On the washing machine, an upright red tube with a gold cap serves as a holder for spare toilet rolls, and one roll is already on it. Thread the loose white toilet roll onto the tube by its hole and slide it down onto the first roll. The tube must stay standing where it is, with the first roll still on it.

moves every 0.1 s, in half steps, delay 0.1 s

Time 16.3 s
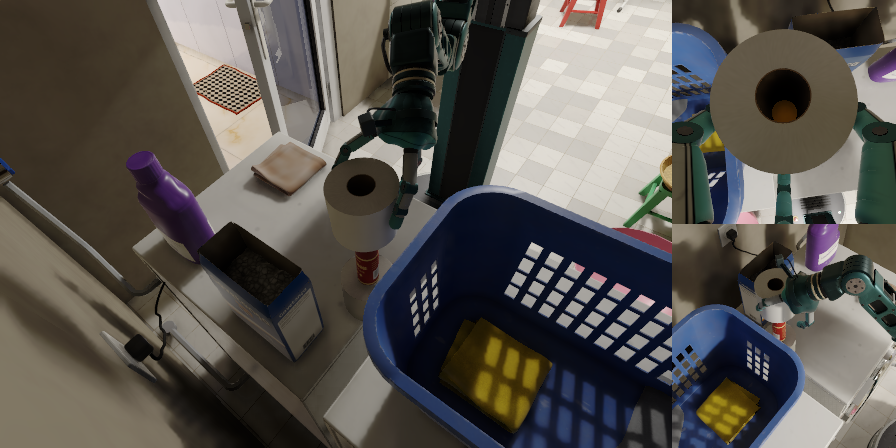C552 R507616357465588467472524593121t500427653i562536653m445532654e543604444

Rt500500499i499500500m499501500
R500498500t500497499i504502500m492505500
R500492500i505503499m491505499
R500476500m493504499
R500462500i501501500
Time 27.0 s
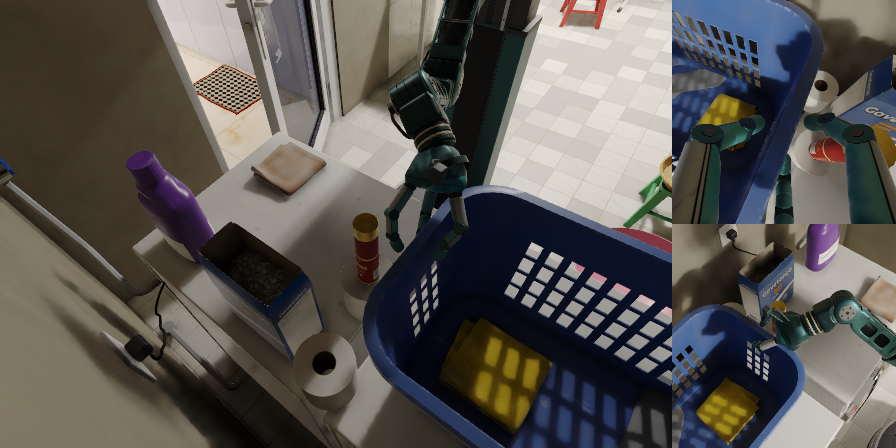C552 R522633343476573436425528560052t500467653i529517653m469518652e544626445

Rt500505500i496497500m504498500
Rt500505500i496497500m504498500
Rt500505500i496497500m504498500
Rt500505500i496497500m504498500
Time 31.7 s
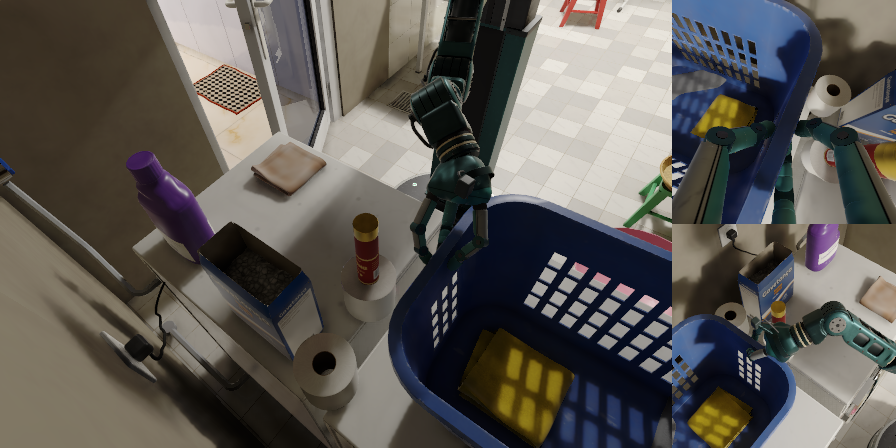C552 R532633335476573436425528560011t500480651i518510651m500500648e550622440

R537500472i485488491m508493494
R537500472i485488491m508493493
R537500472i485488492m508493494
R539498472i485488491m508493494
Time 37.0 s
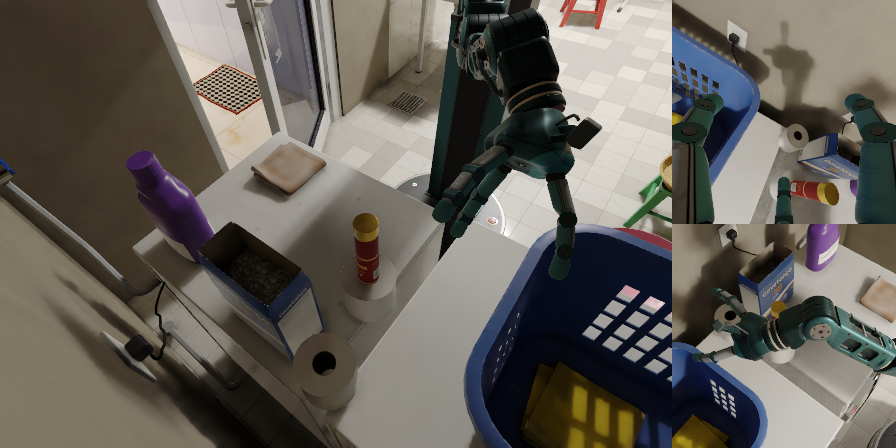C552 R533596321447548430418491556148t500416652i573542652m427542653e558597429

R437466490499492572500
R441460490502492576500
R449460491504490580500
R459460492509488586500
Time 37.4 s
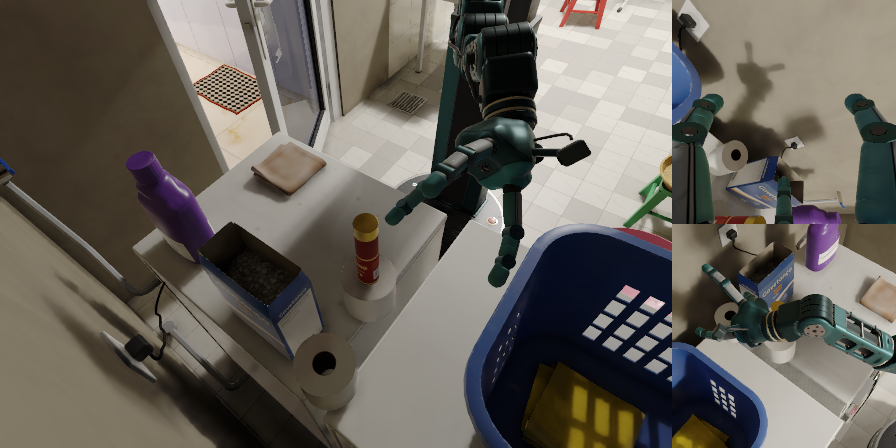C552 R519587319433514427433445550148t500416652i573542652m427542653e557596429

R467462491513486587500
R475466490517486587500
R483472490521486586500
R493482491525486584500
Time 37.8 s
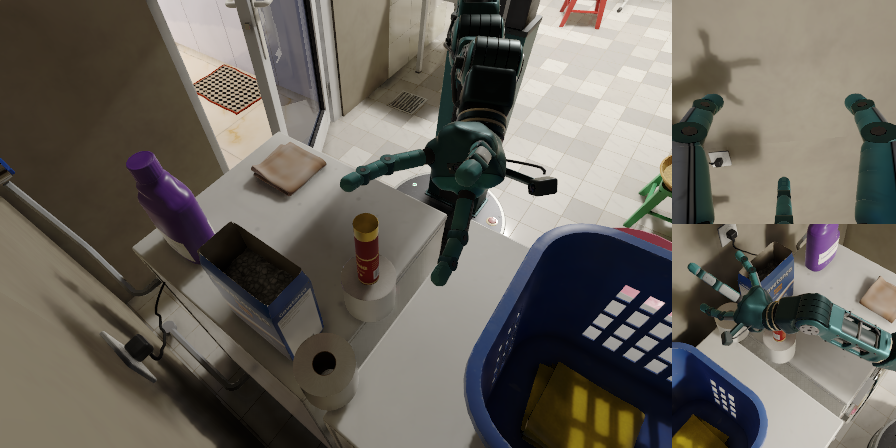C552 R514580317441485420472411537148t500416652i573542652m427542653e555597430

R499490490528486582500
R501502490530486577500
R501506490531488571500
R501514492531490565500
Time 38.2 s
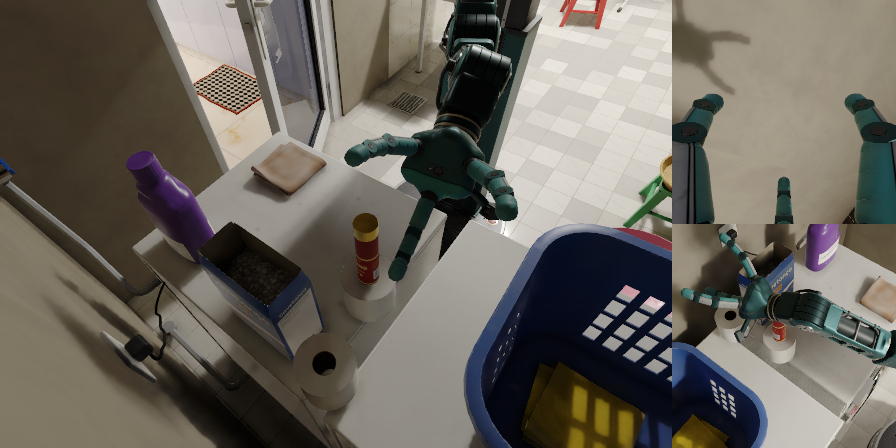C552 R514578315464475410527405516148t500416652i573542652m427542653e553597430

R502518496530490559500
R500522498530490553500
R498520498525492546500
R498520498522494536500
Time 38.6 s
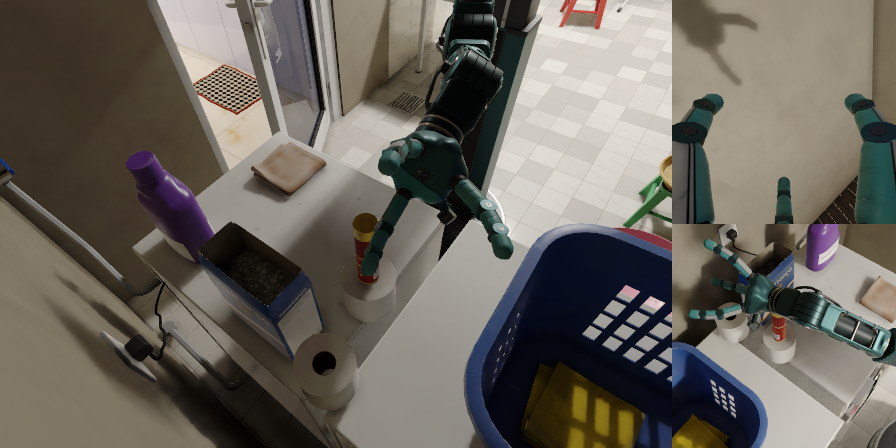C552 R514582313480485403565424499148t500416652i573542652m427542653e552597430

R498518498519496528500
R498512500512498521500
R500508500507498511500
R500502500
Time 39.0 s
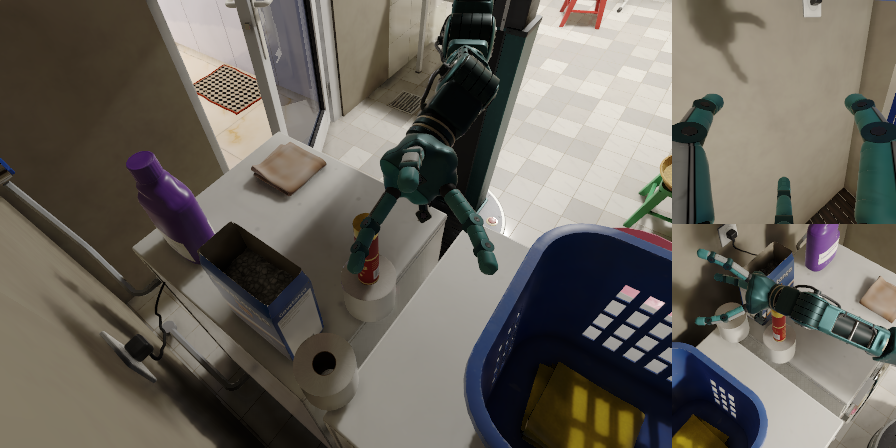C552 R514586313486494401579439492148t500416652i573542652m427542653e552596431

R500498500500500502500
hold
hold
hold
hold
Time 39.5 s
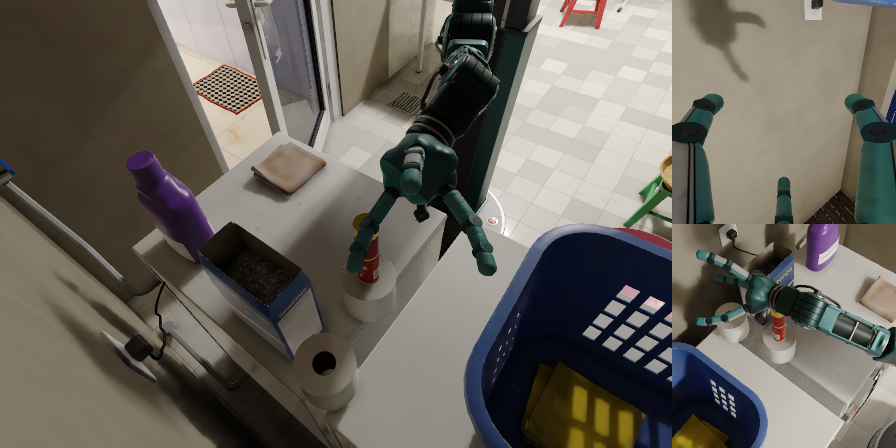C552 R514586313486494401580440492148t500416652i573542652m427542653e552596430

hold
R498504502
R498514502e500516500
R500530500e500528500
R500542498e500538500
R500552498e500546500
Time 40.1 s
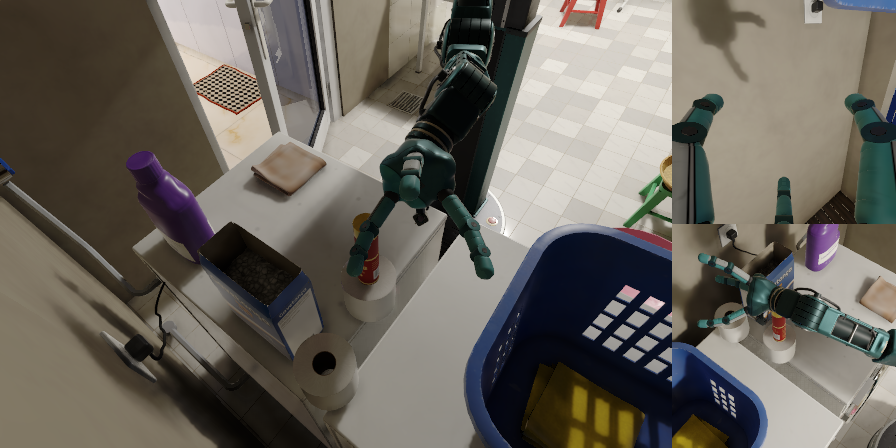C552 R514590313486494401580440492148t500416652i573542652m427542653e552600431

R500550500e500548500
R500542502e500544500
R500534502e500538500
R500532500e500534500
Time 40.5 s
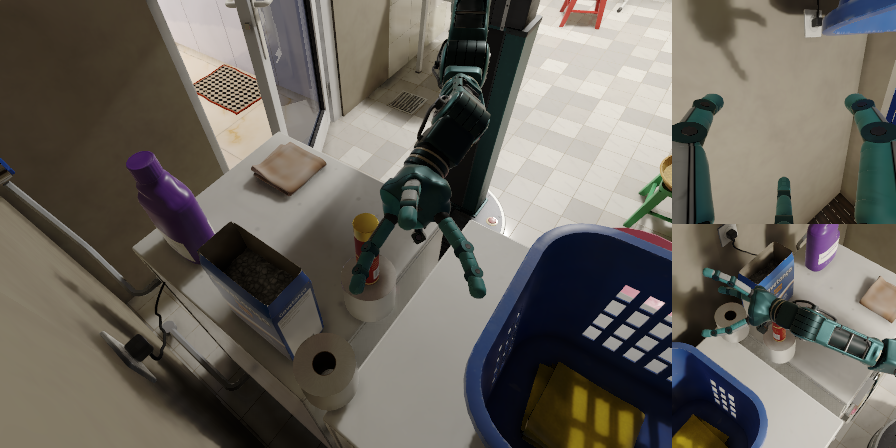C552 R514600313486494401580440492148t500416652i573542652m427542653e552610431

R500538500e500538500
R500538500e500538500
R500536500e500536500
R500532500e500534500
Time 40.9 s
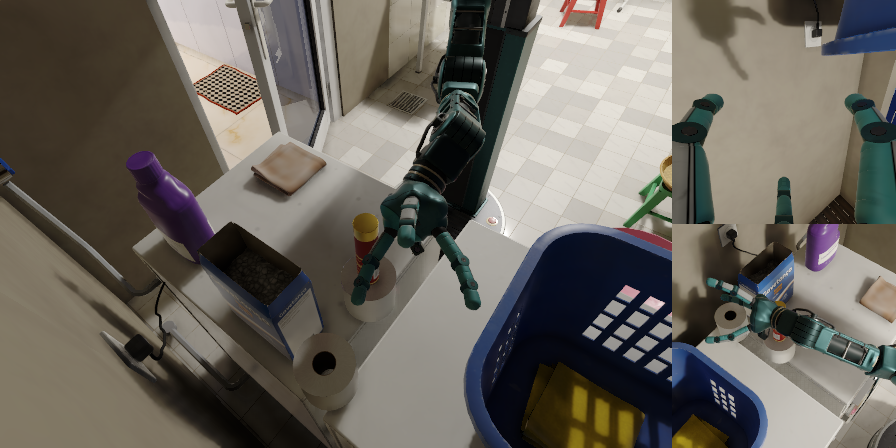C552 R514609313486494401580440492148t500416652i573542652m427542653e552618431

R500526500e500532498
R500514500
hold
hold
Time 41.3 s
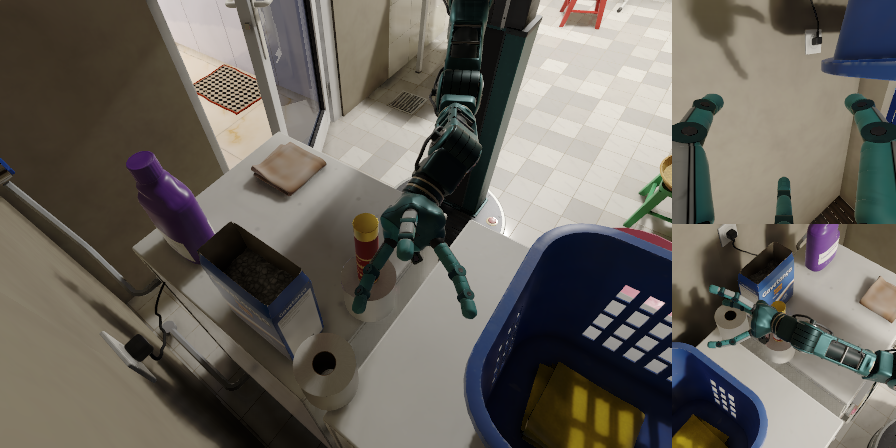C552 R514614313486494401580440492148t500416652i573542652m427542653e552624431

R500502502
hold
hold
R500506500e500506500
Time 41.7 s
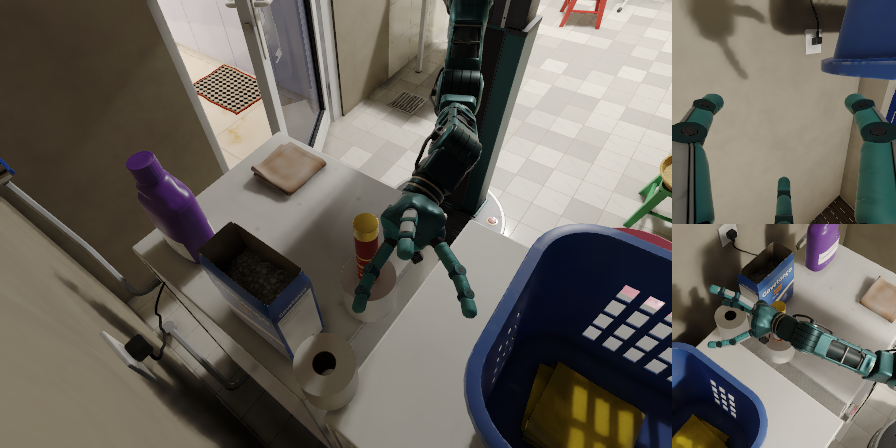C552 R514614313486494401580440492148t500416652i573542652m427542653e552624431

R500516500e500516500
R500528500e500530500
R500540500e500540500
R500550500e500546500
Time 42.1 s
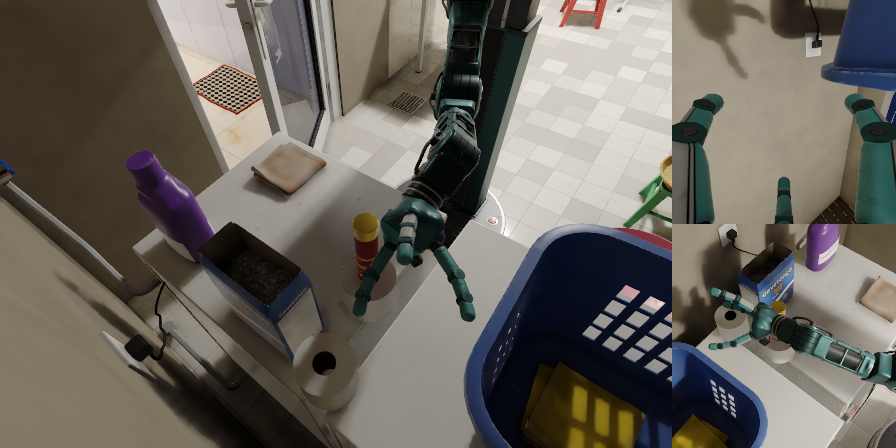C552 R514618313486494401580440492148t500416652i573542652m427542653e552628431

R500548500e500544500
R500542500e500540500
R500536500e500536500
R500536500e500538500
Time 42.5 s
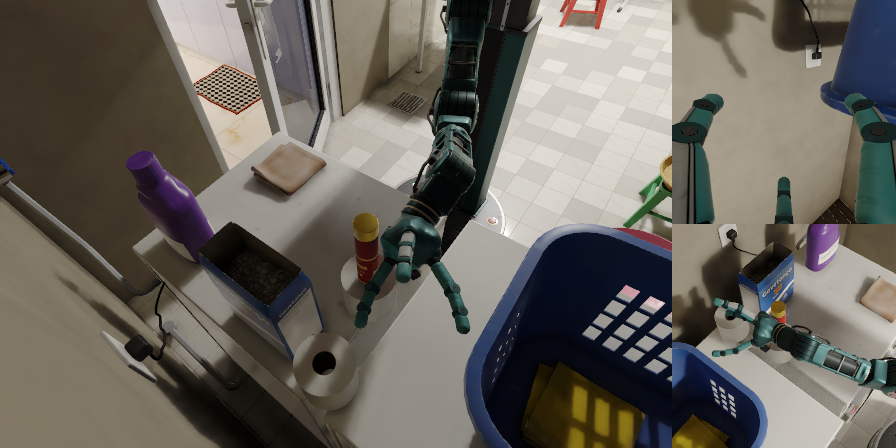C552 R514629313486494401580440492148t500416652i573542652m427542653e552639431

R500538500e500540500
R500540500e500542500
R500542500e500542500
R500544500e500542500
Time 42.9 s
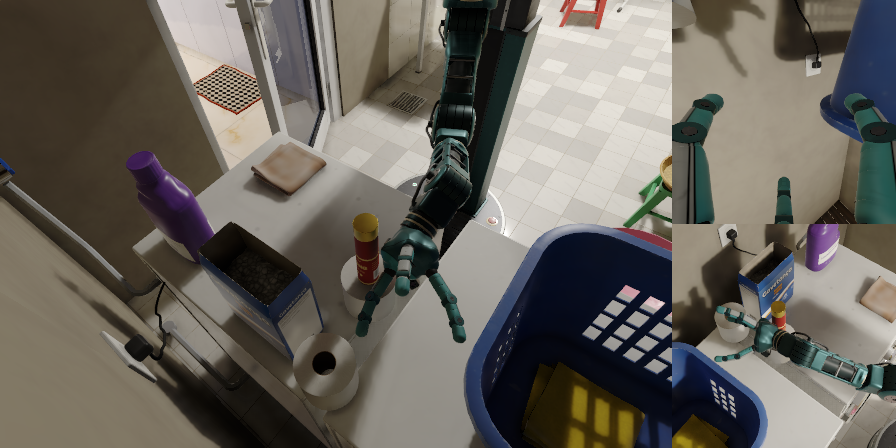C552 R514638313486494401580440492148t500416652i573542652m427542653e552649431

R500542500e500542500
R500542500e500544500
R500542500e500544500
R500534500e500540500
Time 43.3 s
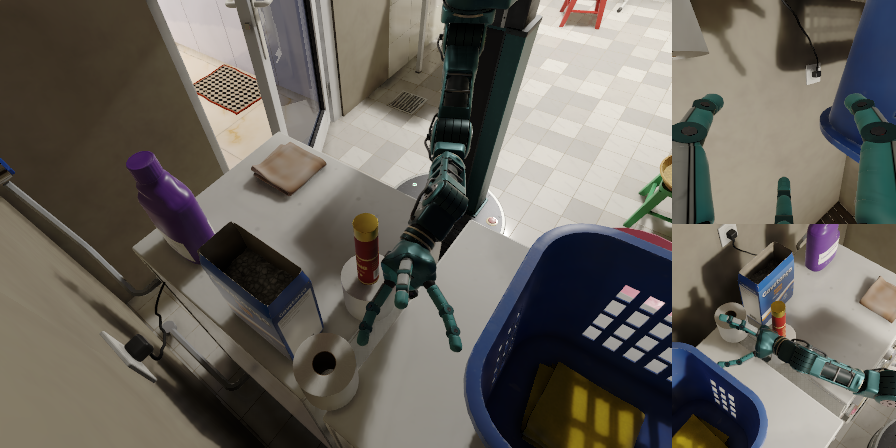C552 R514646313486494401580440492148t500416652i573542652m427542653e552656431

R500522500e500528498
R500510502
hold
hold
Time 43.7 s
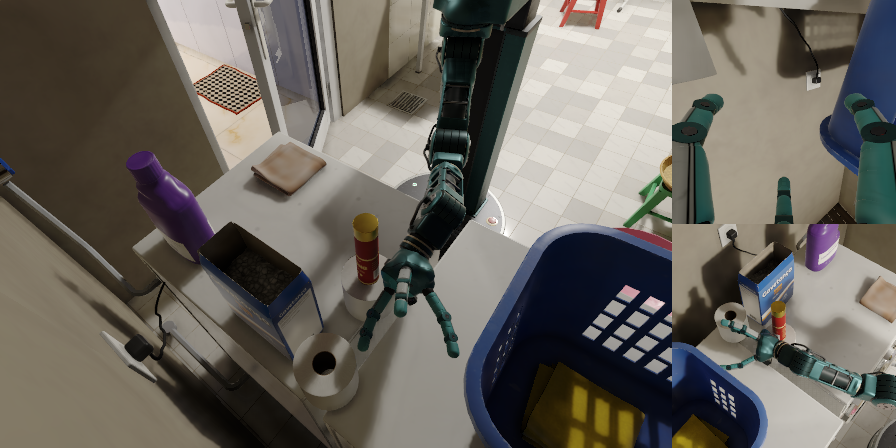C552 R514652313486494401580440492148t500416652i573542652m427542653e552662430

hold
hold
R491504495
R483506492
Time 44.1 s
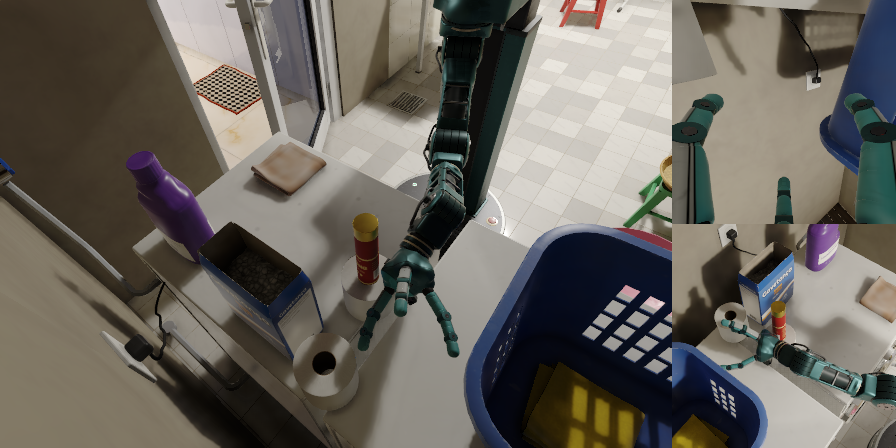C552 R514652313486494401580440492148t500416652i573542652m427542653e552662431

R477506492
R479508494
R483506496
R490504497
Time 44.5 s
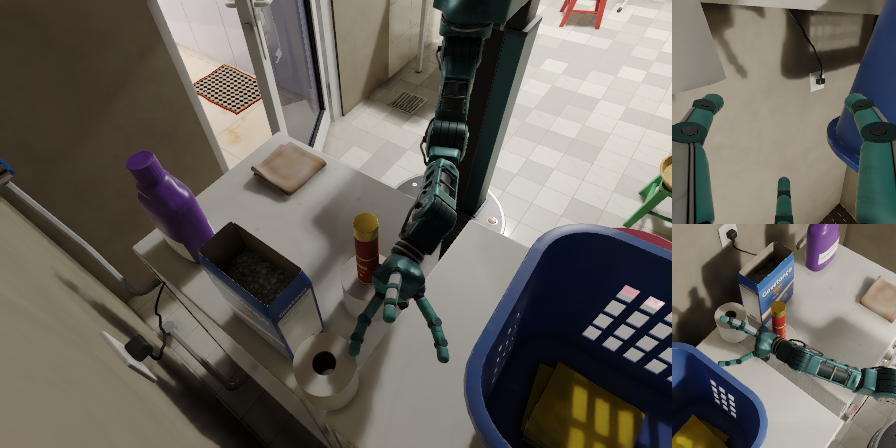C552 R509653311486494401580440492148t500416652i573542652m427542653e549654430

hold
hold
R500500500
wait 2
R500504500
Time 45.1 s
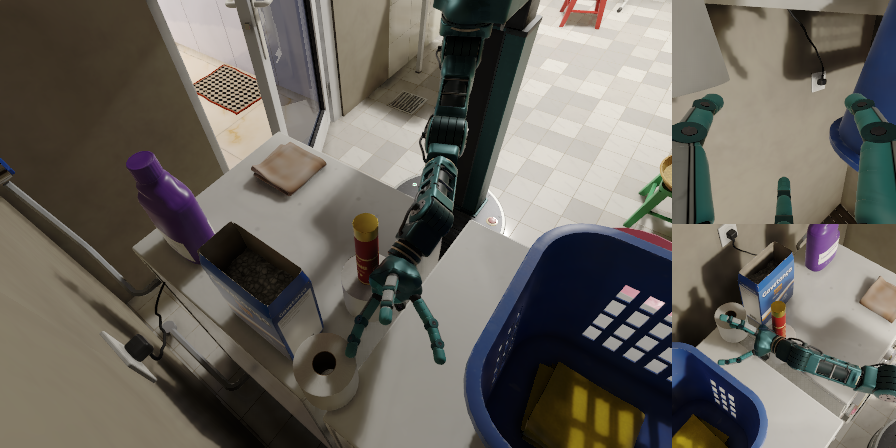C552 R509654311486494401580440492148t500416652i573542652m427542653e549652430

R500508500
R500510500
R500508500
R500506500
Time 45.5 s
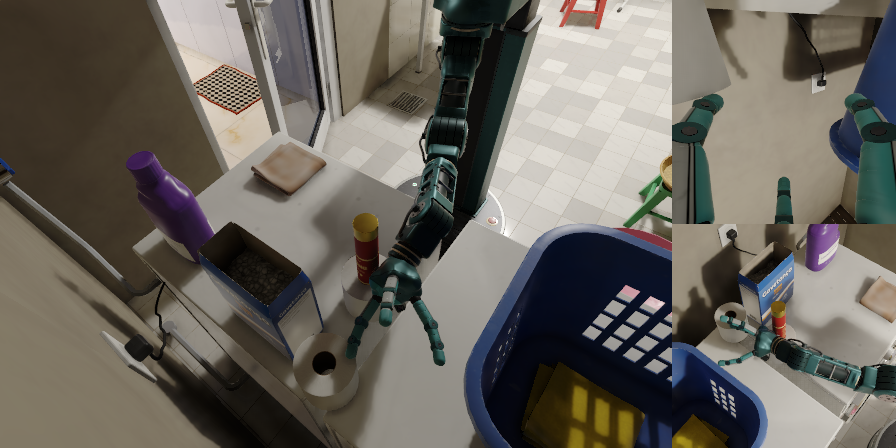C552 R509655311486494401580440492148t500416652i573542652m427542653e549653430

R500504500
R500504500
hold
R504502500t500499500
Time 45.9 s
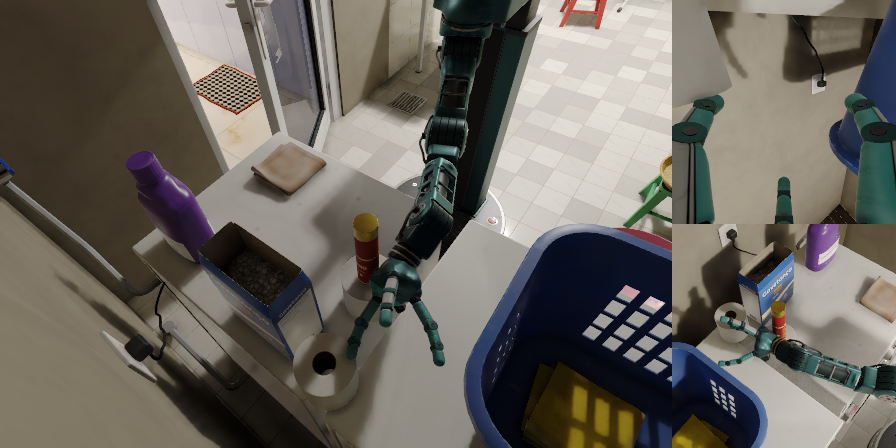C552 R509656311486494401580440492148t500416652i573542652m427542653e549653430

R508502501
R510502503
R512502503t500499500
R512500503500500498500
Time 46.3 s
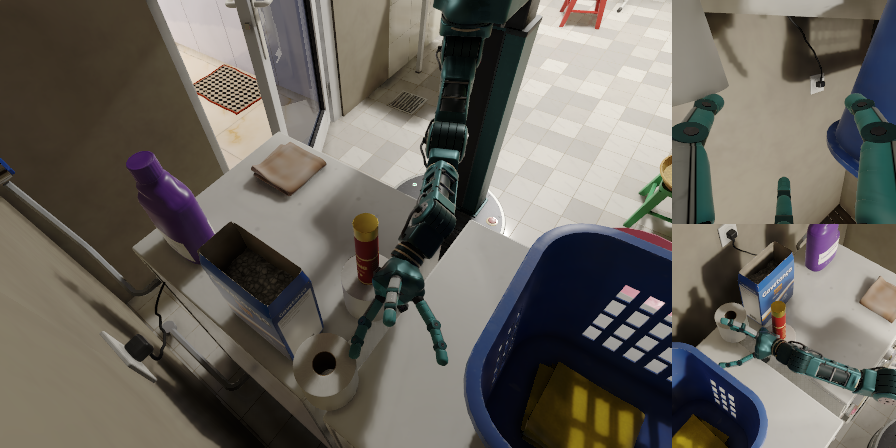C552 R510656311486494401580440492148t500416653i573542652m427542653e549657430

R512502503
R510500503
R510500503
R512500503t500501500
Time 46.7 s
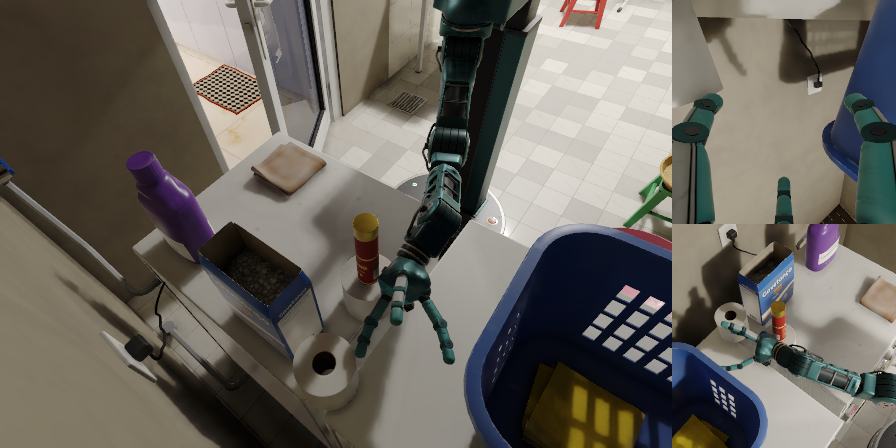C552 R513656312486494401579440492148t500415653i573542652m427542653e551661430

R512502503
hold
hold
hold
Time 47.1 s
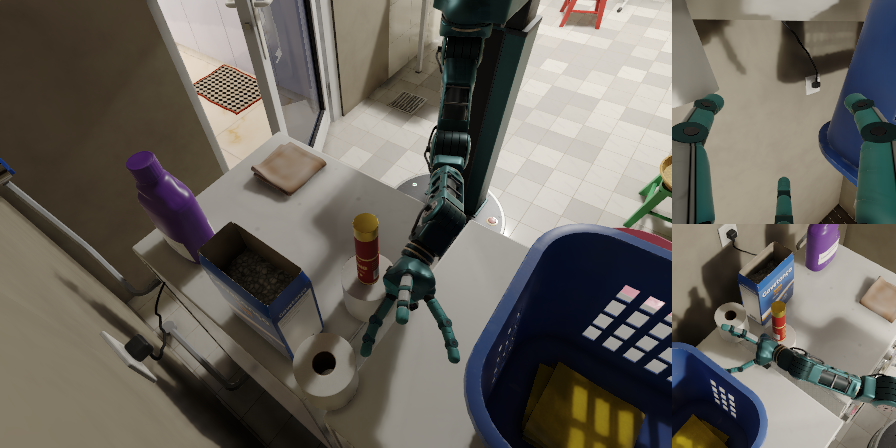C552 R515657312486494401579440492148t500416653i573542652m427542653e552664431

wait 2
R500484500
R500470500
R500464500
R500470502
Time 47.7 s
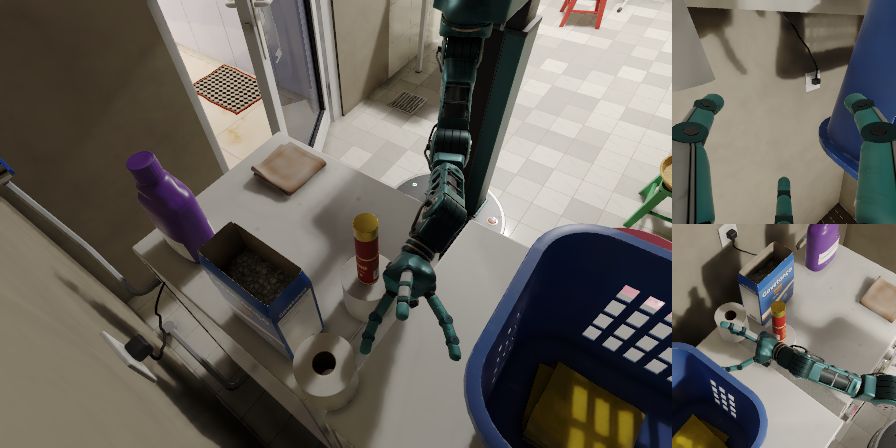C552 R515651312486494401579440492148t500416653i573542652m427542653e552661430

R500480500
hold
R500500500
hold
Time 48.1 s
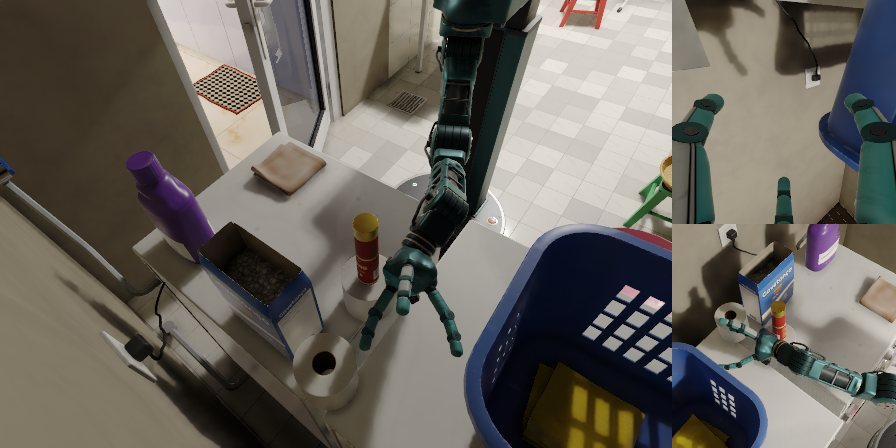C552 R515649312486494401579440492148t500416653i573542652m427542653e552659430

hold
Rt500499500
Rt500496498i503502498m496502498
Rt500488493i511506494m489506493
Rt500480487i517510489m483510488
Rt500480486i518510487m483510487
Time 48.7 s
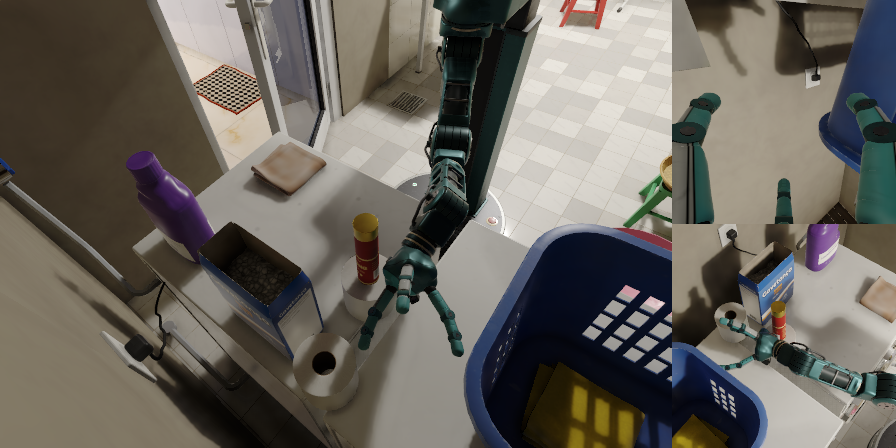C552 R515649312486494401579440492148t500407648i580546649m420546649e552659430

Rt500487489m488507490
hold
Rt500500499
Rt500501500
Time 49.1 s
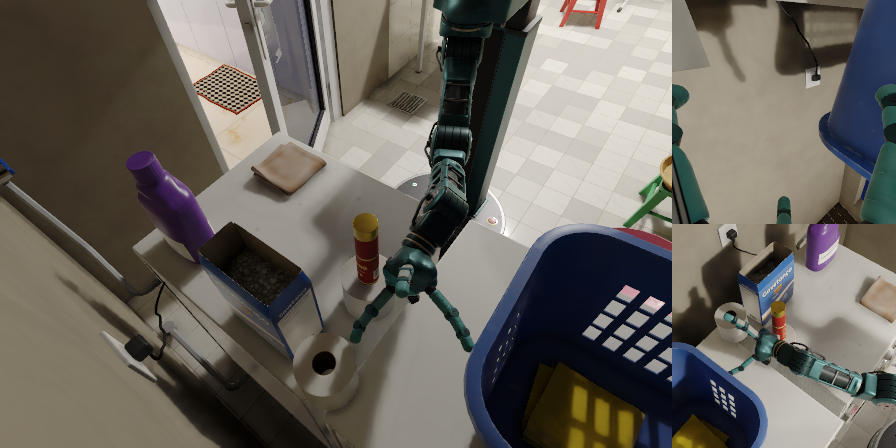C552 R515649312486494401579440492148t500391635i594554638m406554638e552659430

hold
R498494498498500498500
R494488497496498496500
R489484493491498493500
R485484491489498491500
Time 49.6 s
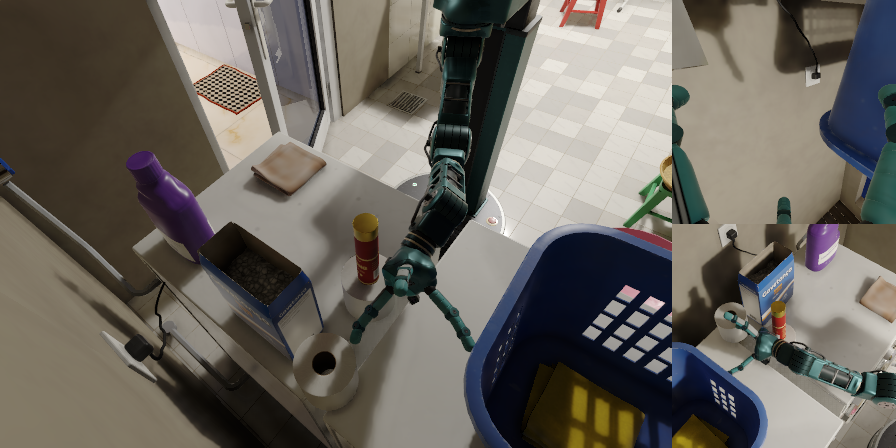C552 R514647312486492401578438494148t500392635i594555637m406554638e551656430

R485490491487498491500
R485494493487498491500
R487500493491500493500
R491502495493500493500
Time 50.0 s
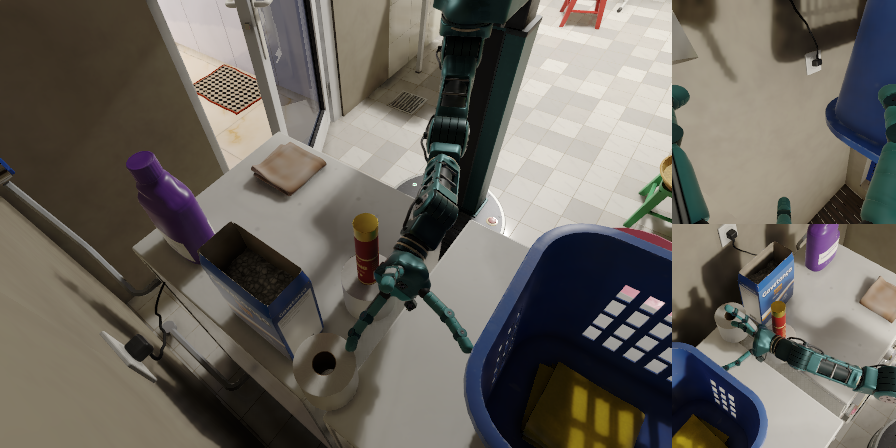C552 R511645310487484402574433501148t500392635i594555637m406554638e549652430

R496502498495498494500
R498502500
hold
R500502500
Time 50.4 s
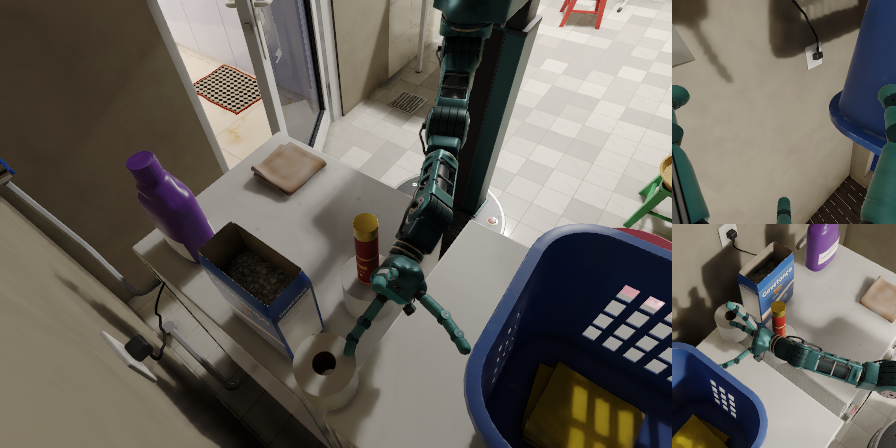C552 R510646310487481403572431504148t500392635i594555637m406554638e548646430

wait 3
R502502500e502496502
R502506500500502500500
R502506500
R502508500
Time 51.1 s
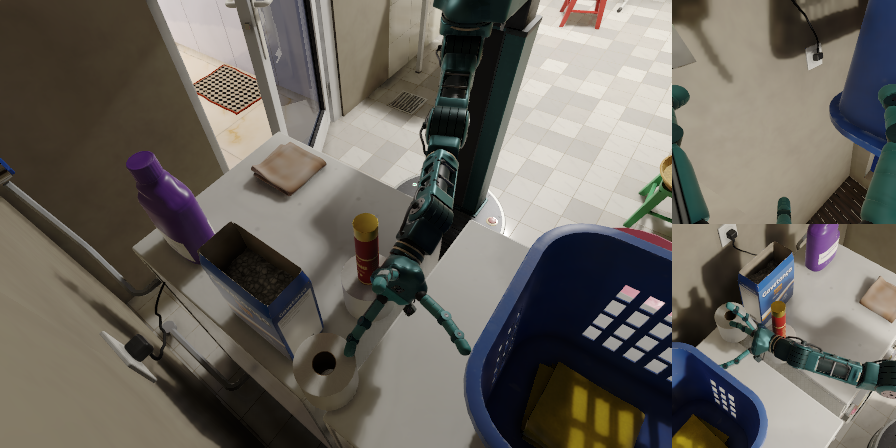C552 R510647310486481403572431503148t500392635i594555637m406554638e549646430

R500504500
hold
hold
hold
hold
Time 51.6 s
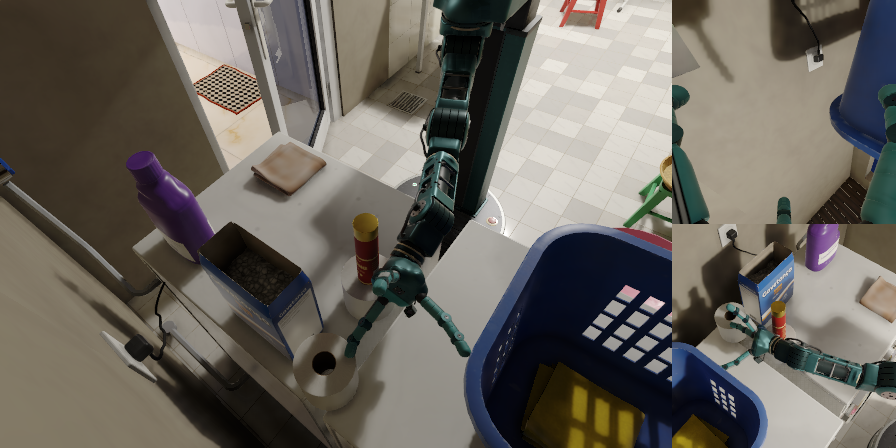C552 R510647310486481403572431503148t500392635i594555637m406554638e549647430

R500502500
R500506500
hold
R500502500
hold
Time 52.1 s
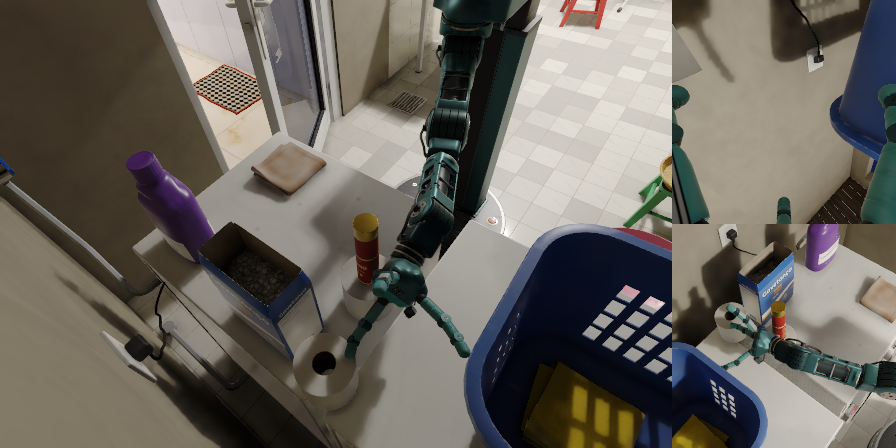C552 R510648310486481403572431503148t500392635i594555637m406554638e549647430

hold
R500502500
R500506500
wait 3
Rt500499499
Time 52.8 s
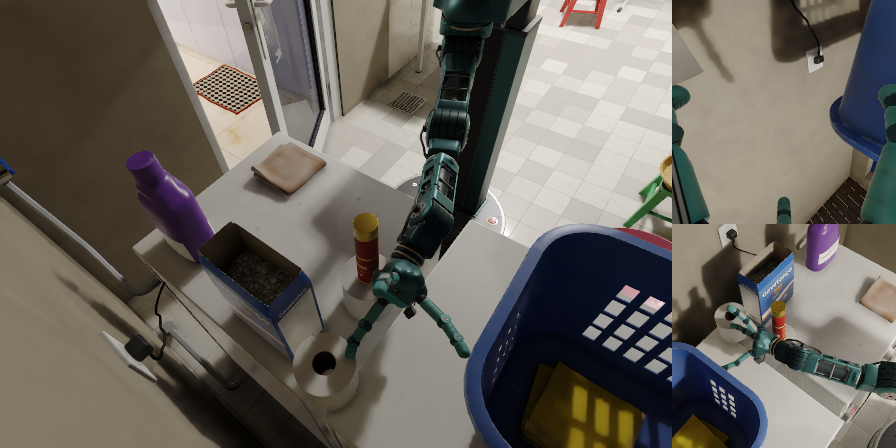C552 R510649310486481403572431503148t500393636i594555637m406554638e549648430

R500500500
R502496502
R502492502t500498500e502534500
R500494504498498500500t500499500
R498500504498496500500
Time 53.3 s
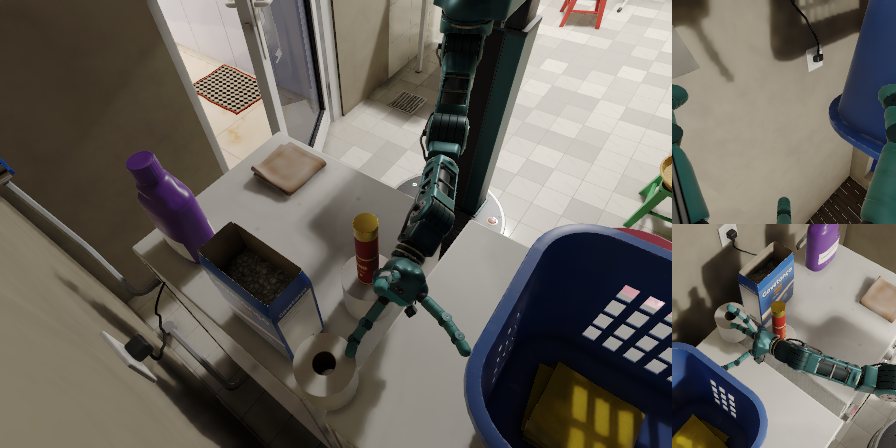C552 R511648310487481403572431504148t500391635i594555637m406554638e549653430

R496496504498494500500t500501500
R496504504498492502500
R498504504
R498508502
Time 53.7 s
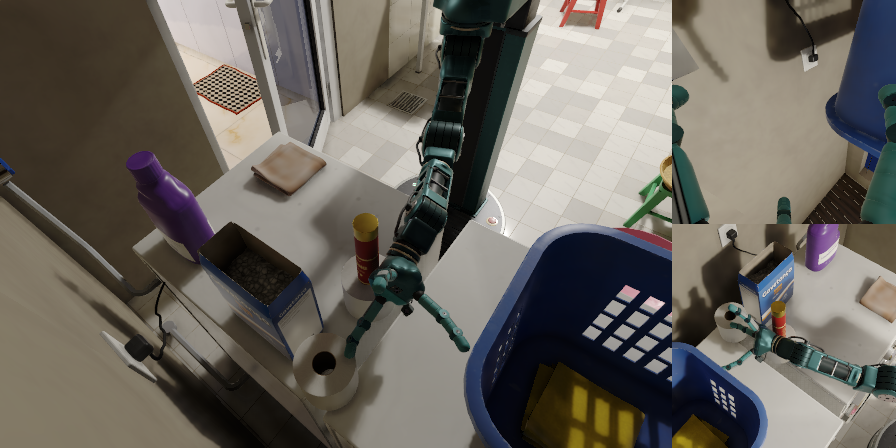C552 R510648311491479403572431508148t500392635i594555637m406554638e547657431

R500508500
R500508500
R500508500
R500508498
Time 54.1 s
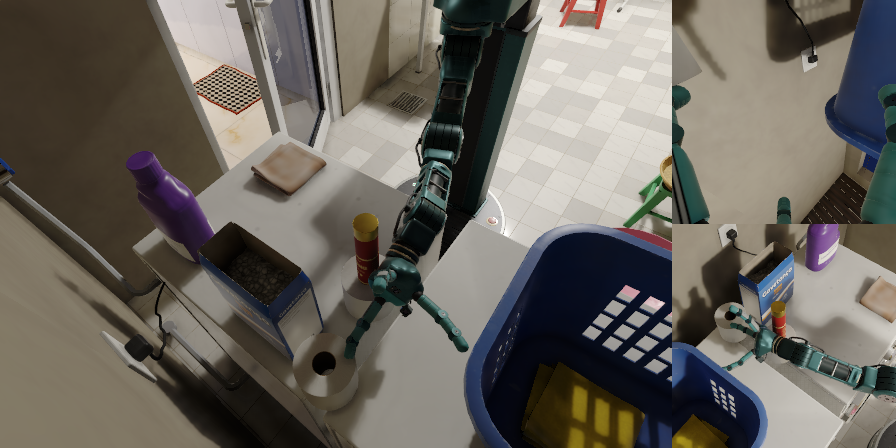C552 R510649311491479403573432508148t500393636i594555637m406554638e547658431

Rt500498499
hold
R504504500
R506504501t500498498
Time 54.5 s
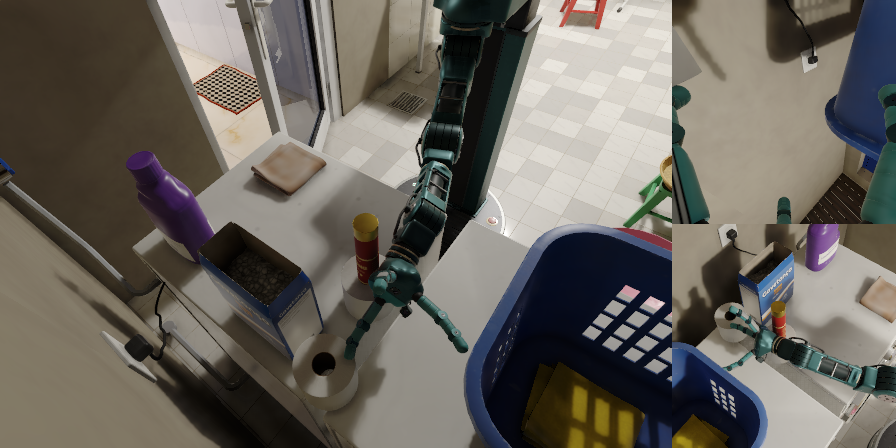C552 R510650311491479403573432508148t500393636i594555637m406554638e547659431

R510504501t500498498
R512502503t500497498
R512502503
R512502503
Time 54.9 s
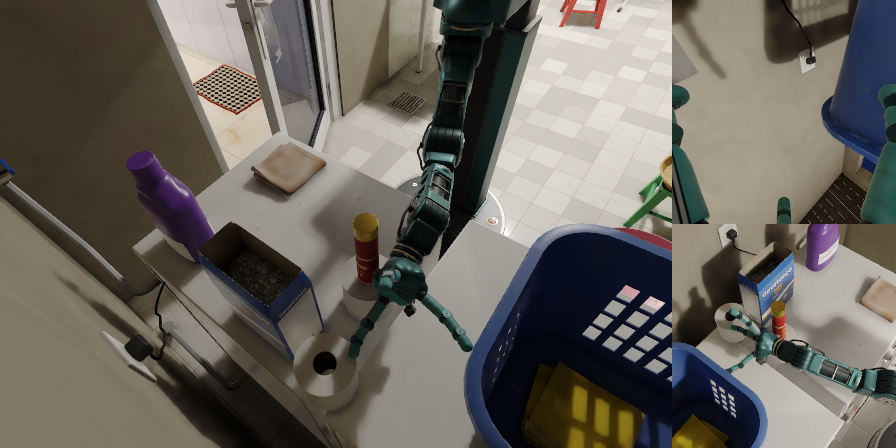C552 R513650312491479403573432508148t500392635i594555637m406554638e548662431

R512504501
R512504501
R512504503
R510502503
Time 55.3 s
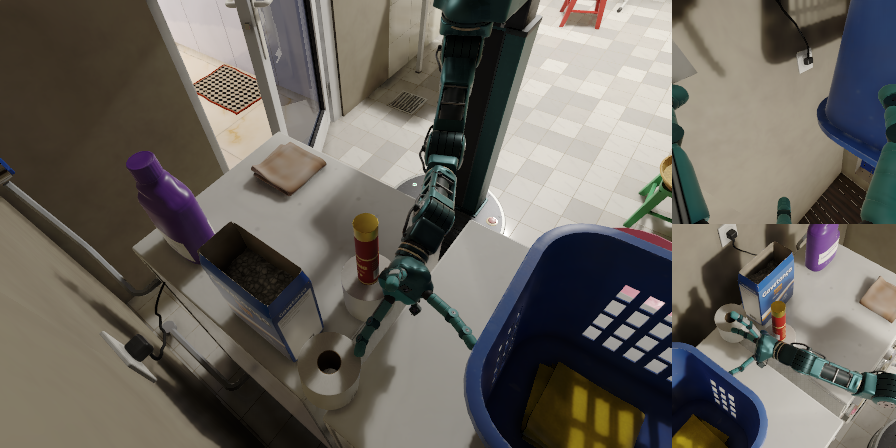C552 R515650312491479403573432508148t500391635i594555637m406554638e550664432

R506502501
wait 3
Rt500499499
hold
hold
R498500498
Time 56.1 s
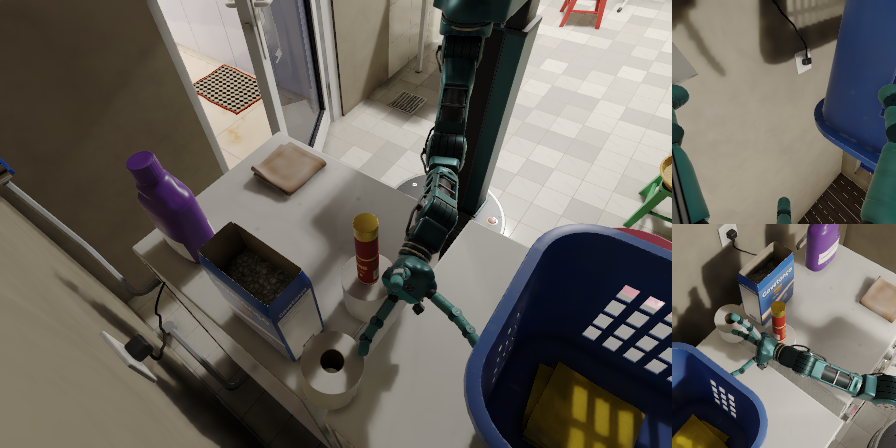C552 R516650312491479403573432508148t500392635i594555637m406554638e550666432

R494500499
R492500497
R490500497
R490500497
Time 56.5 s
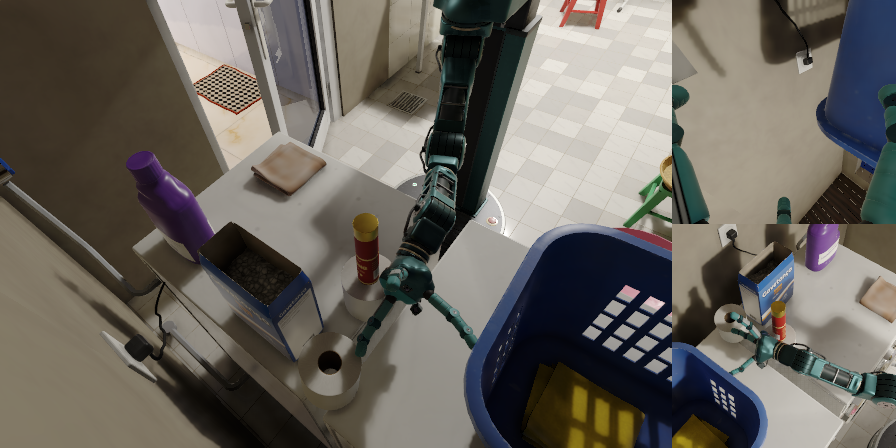C552 R515650312491479403573432508148t500391635i594555637m406554638e550665432

R492496497t500500501
R492496499
R492496499t500501500
R496494498
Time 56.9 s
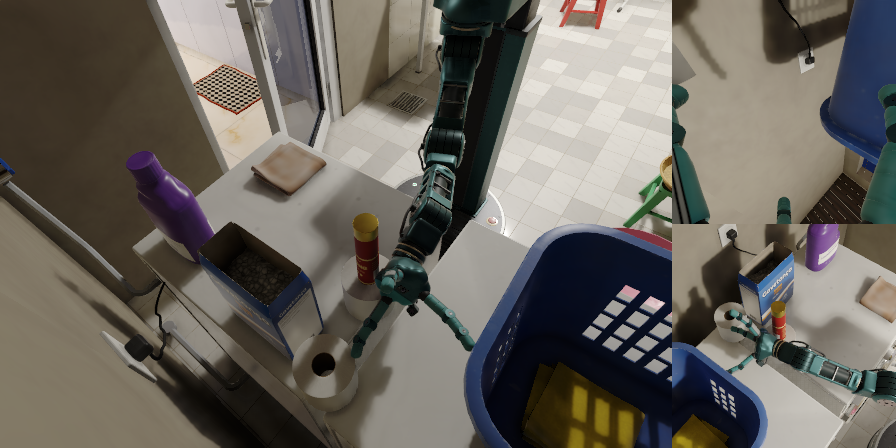C552 R513650311491479403572432508148t500392636i594555637m406554638e548662431

R498492500
R494492499
R487494495
R485496493
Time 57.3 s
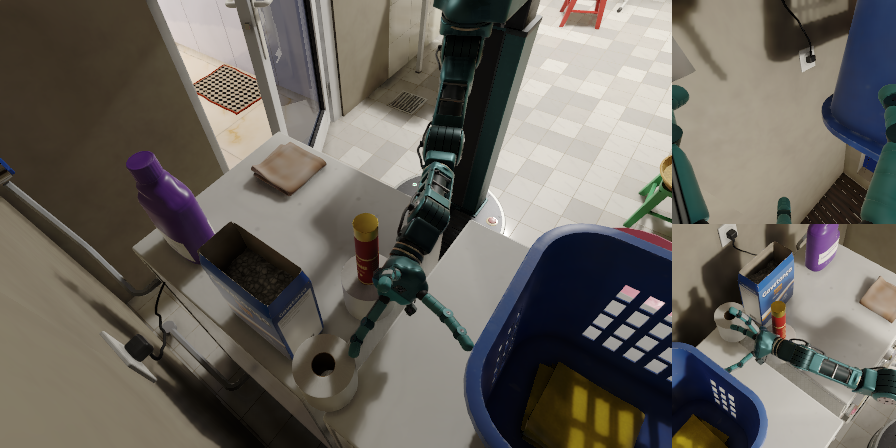C552 R511648311491479403572432508148t500392635i594555637m406554638e548658431

R485500493
R492502497
hold
hold
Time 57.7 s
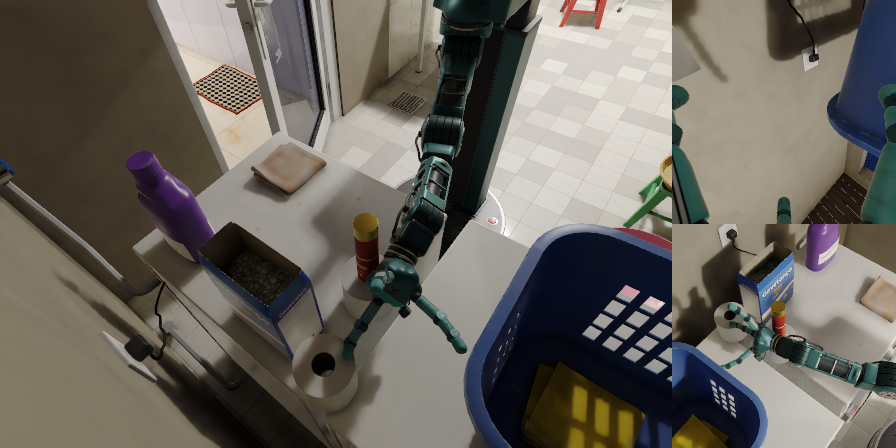C552 R509648310491479403572432508148t500392635i594555637m406554638e547653431

hold
hold
R500504500
R500510500
R500512500
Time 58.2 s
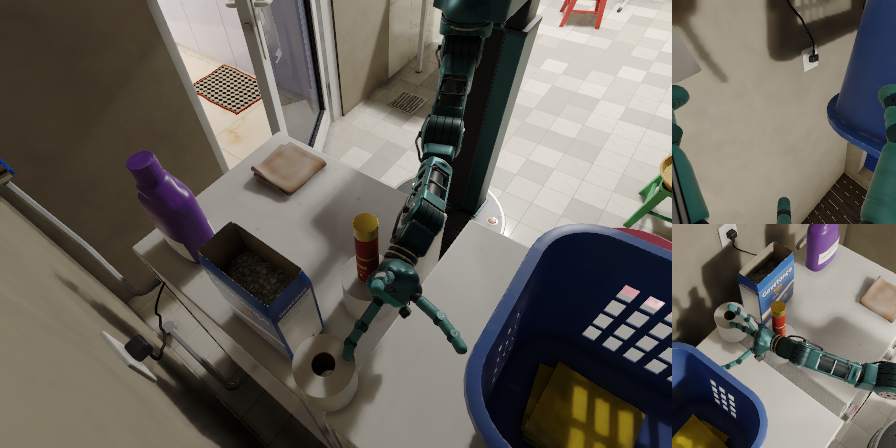C552 R509649310491479403573432508148t500392635i594555637m406554638e547652431

R500514498t500499500
R500514498
R500514498
Rt500497498
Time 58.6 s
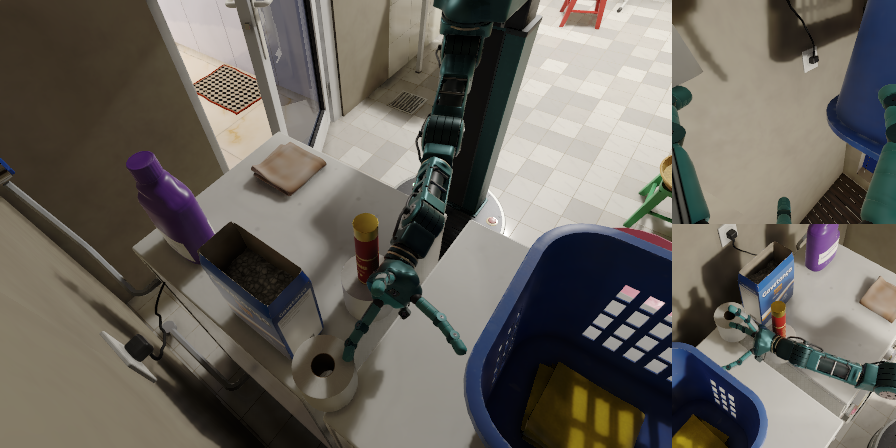C552 R510650310491479403573432508148t500394637i594555637m406554638e547652431

hold
R502508500t500496497
R504508502
R506508501t500496497
